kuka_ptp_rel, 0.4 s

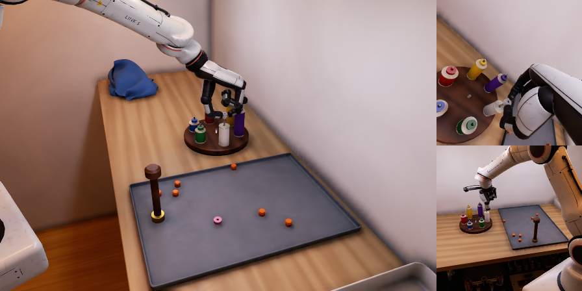R joints -6 31 90 -55 41 48, 771 -14 117, -3 -15 -99, 92 -40 3, 5, tips 25 48 154, 26 84 156, 9 64 89, -15 61 79, -31 59 72. Torso joints 521. Base. Camera 112 -676 603, 58 62 -53, 73 -68 1

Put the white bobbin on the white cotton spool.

PTP_REL {A1 0.12, A2 0.17, A3 0.19, A4 -0.23, A5 -0.38, A6 0.44}
GRIP(0.0)
